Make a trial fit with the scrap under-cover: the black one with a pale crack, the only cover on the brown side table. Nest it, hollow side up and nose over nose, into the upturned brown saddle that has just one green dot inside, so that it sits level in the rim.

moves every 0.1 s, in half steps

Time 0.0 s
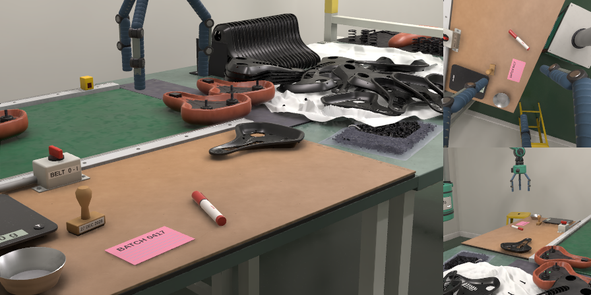C518 R478559514498600501596502526128e569394503

hold
R511502513
R526506533500502500500
R541510552500506502500
R552512567500510504500
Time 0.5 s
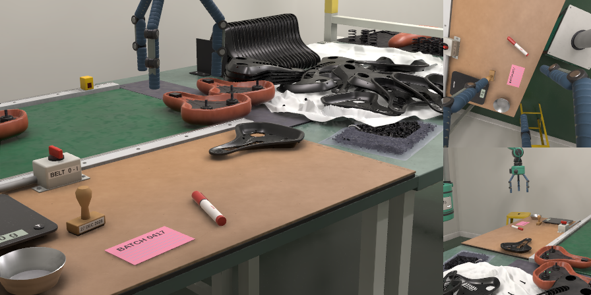C518 R483560521497600501597502525128e571393506

R560514579500516506500
R565516585502522508500
R567518585502524508500
R565518585502524508500
R565520587500526508500
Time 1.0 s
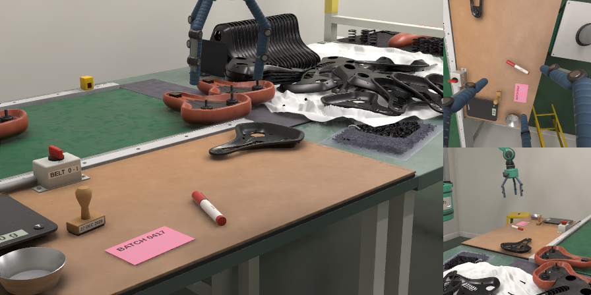C518 R501566546489599503599511503128e581390516

R565520587500526508500
R565520587500526508500
R563522587500526508500
R563524587500526508500
R563526587500526508500
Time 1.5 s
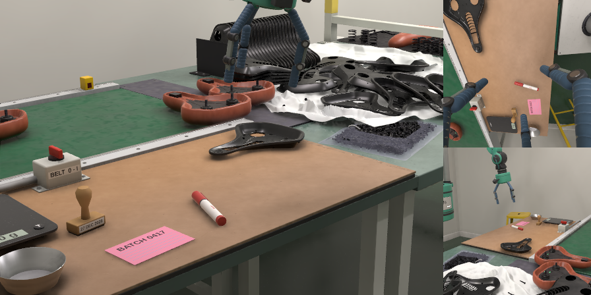C518 R518572570482598504596519479128e589391529

R563526587500526508500
R563528587499528510480
R561528587499528510500
R561530587499528510461
R559532587497530510500
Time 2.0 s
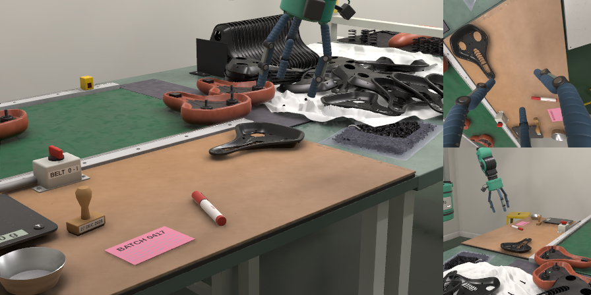C518 R535580594474596506585526454090e599398540

R559534587497532512468
R557536587495532512500
R555538585495532512472
R551540585493534514500
R546542580493534514473e530552546
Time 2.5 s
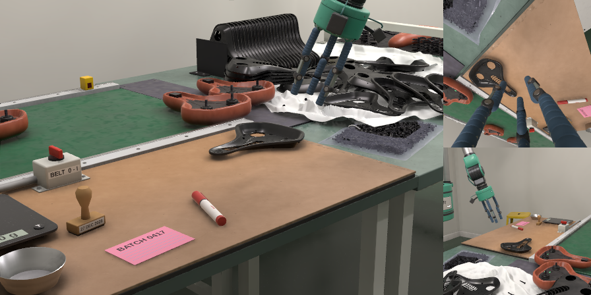C518 R548589615465593508566531431050e610412551

R538544576493534514500
R532546570491534515500
R525542561491534515500
R517544555489534517500
R506544546489532515500
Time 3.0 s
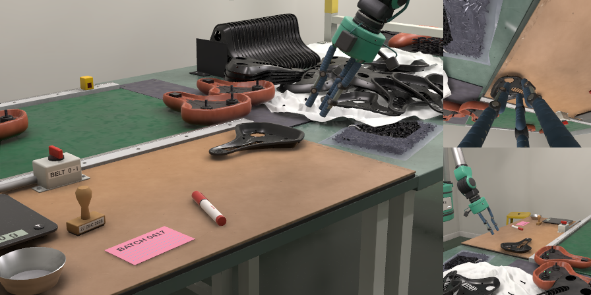C518 R557603635454588511533529410031e616427564

R502540534491526513500
R493538528495520510500
R489540521496512508500
R487532513498506504500
R488522507
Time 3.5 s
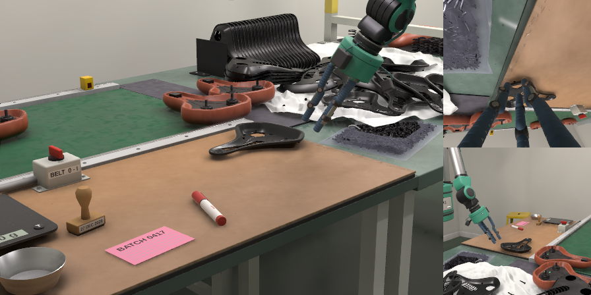C518 R555613640450586512519525405031e616439570

R492510502
hold
hold
R500498500
hold
R498502502
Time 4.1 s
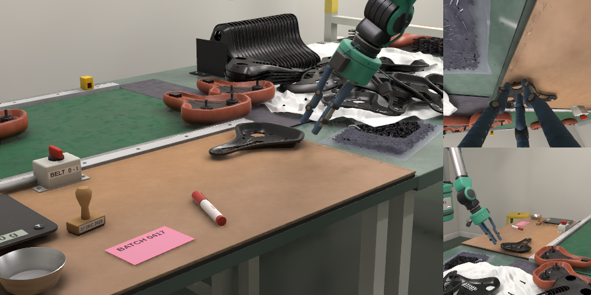C518 R554614641450586513519526405031e615440570

R492512504
R486522505
R484526505
R486524503
R490518505
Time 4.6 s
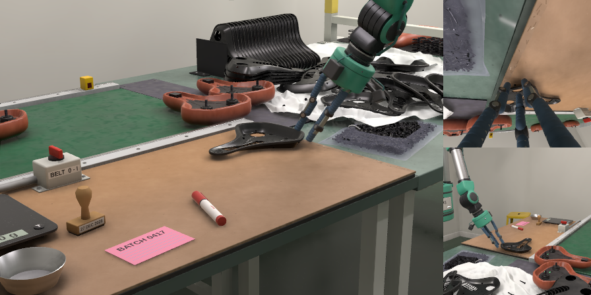C518 R551619642450586513520526405031e613445572

R494512500
hold
R500500500
hold
R500500500500500500469
hold
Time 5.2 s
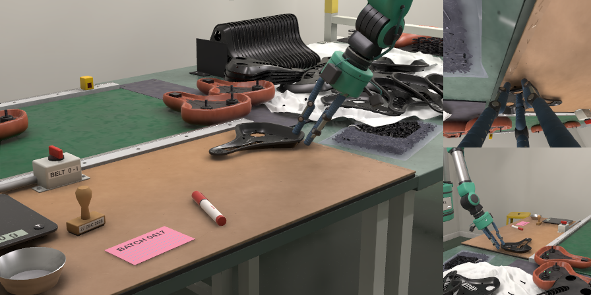C518 R550621642450586513519526405031e612447573

hold
hold
hold
hold
R500496500
R500482500
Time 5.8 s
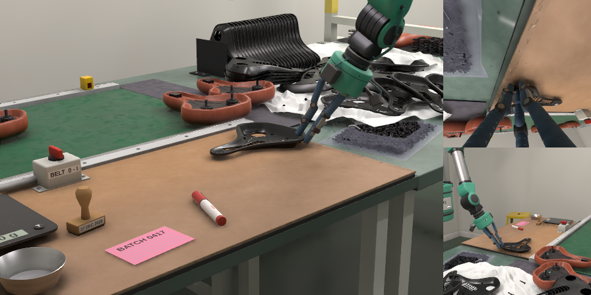C518 R550620642450586513519526405015e612447573

R500462500
R500434500
R500418500500500500500
R500418502
R500438500
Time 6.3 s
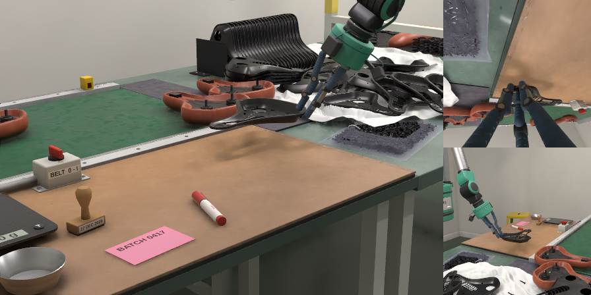C518 R550604642450586514519526405015e614433567

R498466500
hold
hold
hold
R498488504500508500500
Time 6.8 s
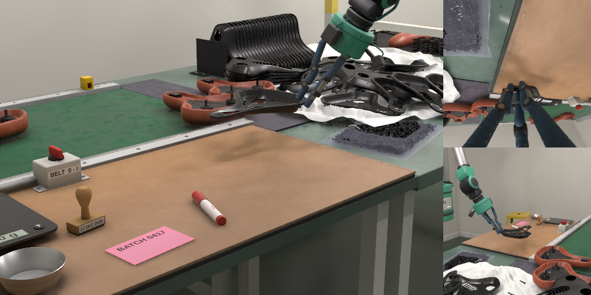C518 R550599642450586513519526405015e615430566

R492478508500518500500
R481474513500528498500
R469482522500534498500
R458488530500534498500
R448490537500534498500
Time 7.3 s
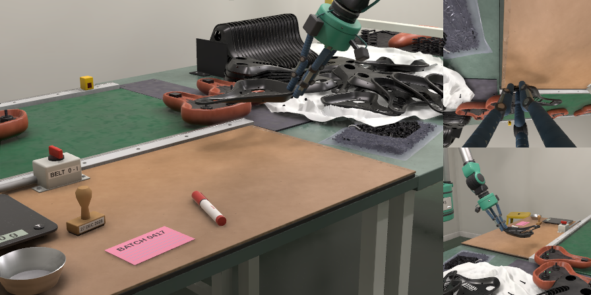C518 R543595647457587525495525403015e609426563

R442494539498536498500
R442496539498536498500
R442498541500536500500
R442498541500534500500
R446498539500532500500
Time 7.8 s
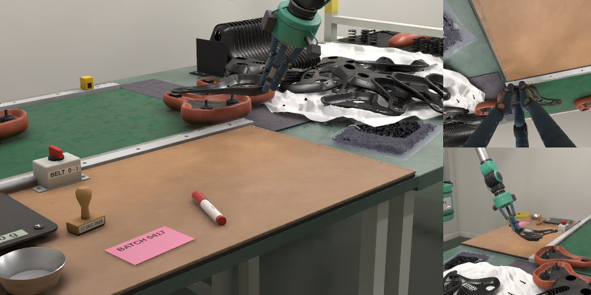C518 R528594658469588536463524410015e592423572

R448496537502530500500
R448496535502530500500
R448494537502530500500e443506519
R444498541500532502500
R438494543502536502500e444528507
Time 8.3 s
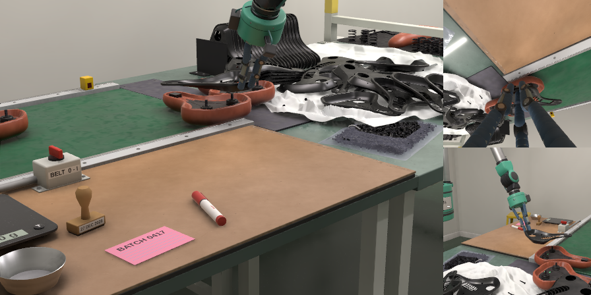C518 R514594667481588544439524424015e574423580

R438498541502536500500e448536501
R440494543502536500500
R438494543502536502500
R442504541500536502500
R444504537502536502500
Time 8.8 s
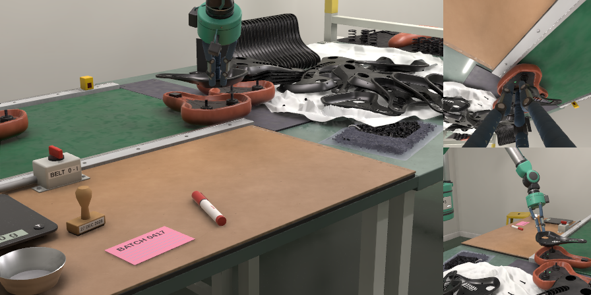C518 R499595677495588547419524447015e560435581

R452506533502534500500
R461514526502532500500
R475514517502530502500
R487518511502524502500
R494520504502516500500
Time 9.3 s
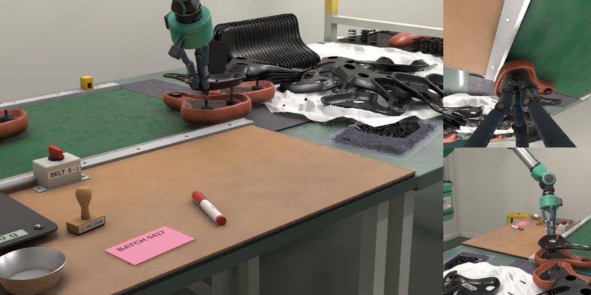C518 R488598684511588546406524476015e551451583

R498516502502508500500
R500510500502504500500
hold
hold
hold
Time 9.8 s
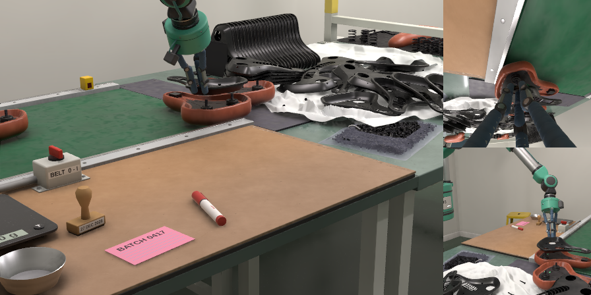C518 R488601684513588546405524481015e550454583

R500506498
R498514498
R498522498
R498524498
R498522498
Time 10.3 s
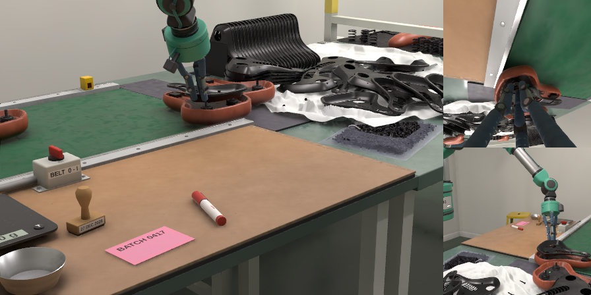C518 R488606683513588546405525481015e549457583

R500518500500498500500
R500516500
R500514500500500500500
R500510500
R500506500
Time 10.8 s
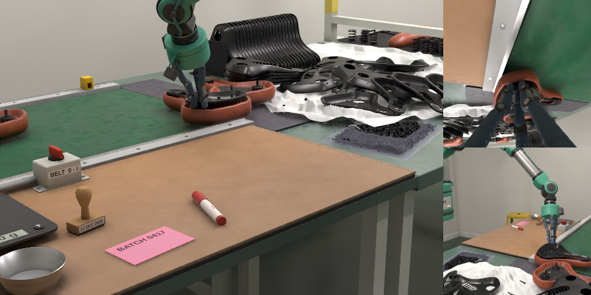C518 R488610683513588546405525480015e548461584

hold
hold
hold
R500500500500500500510
R500500500500500500508
hold
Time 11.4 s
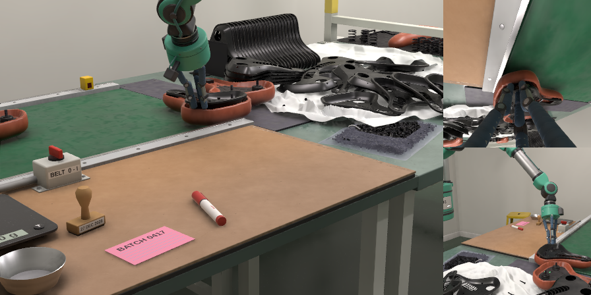C518 R488610683513588546405525480020e548461584

hold
hold
R500494498
R500488494
R497478488
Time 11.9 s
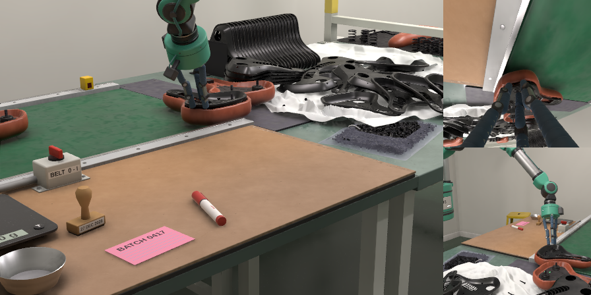C518 R488609683513588546405525480023e548460584

R495470484
R495452478
R499436474500500500540
R502420470500500500540
R506414466498500498540
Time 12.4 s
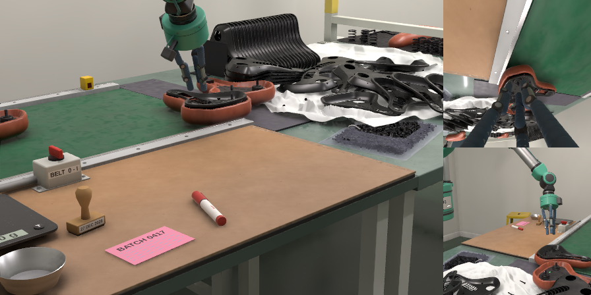C518 R487595677512587547405524480026e550446578

R510418467498502498540
R515434473498502498540
R515454481498500498540
R511470487500500500540
R506484494500502500540
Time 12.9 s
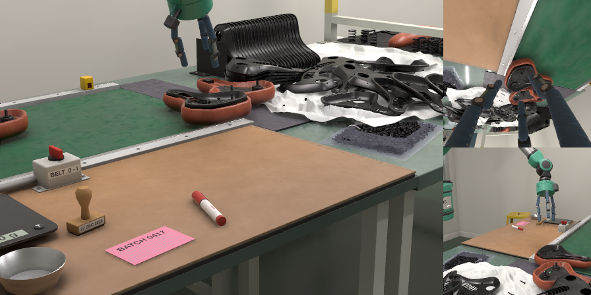C518 R490579671513588546405525480071e555431572

R502496498498502498540
R500500500498500498524
R500500500500500500500
hold
hold
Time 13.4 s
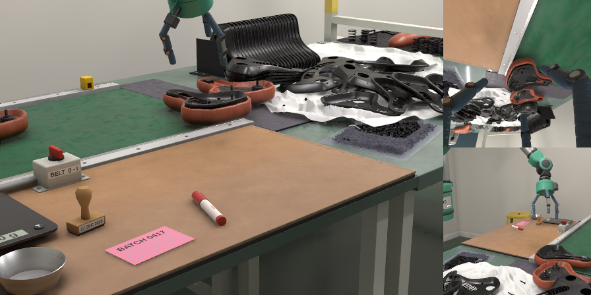C518 R490578670513588546405525480128e555431572

hold
hold
hold
hold
hold
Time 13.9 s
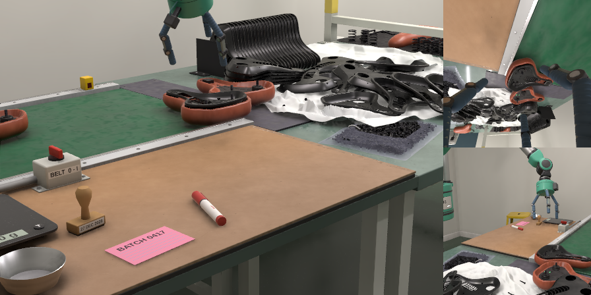C518 R490578670513588546405525480128e555431572

hold
hold
